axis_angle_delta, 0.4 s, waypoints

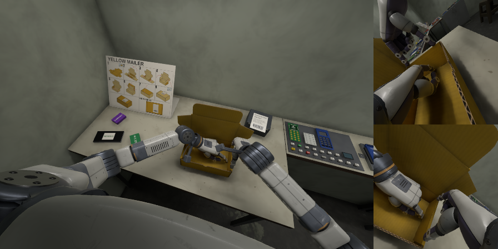R 456 -81 949, -1 5 -100, 100 5 -1, 65, tips 13 -6 125, 16 104 125, 6 44 74, -10 40 66, -22 39 59. L 458 -6 856, 4 -22 -97, -18 96 -23, 0, tips 32 -78 94, 30 -110 121, 5 -40 64, -10 -38 59, -22 -37 54. Head 18 52. Camera 118 23 1533, 59 19 -79, 31 -95 0

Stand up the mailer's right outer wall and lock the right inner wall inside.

right position: 0.2 0.1 -1.5; rotation: 0.27 -0.46 -0.85 0.1; gripper: 5.0; thumb: 0.8 0.7 0.2; index: 0.1 -0.3 0.1; middle: 0.0 0.0 0.1; ring: 0.0 0.0 0.0; little: 0.1 0.0 0.0
left position: 0.1 0.0 -0.6; rotation: 0.96 0.26 0.03 1.2; gripper: 0.0; thumb: 0.0 0.0 0.0; index: -0.3 0.1 0.0; middle: 0.0 0.0 0.0; ring: 0.0 0.0 0.0; little: 0.0 0.0 0.0
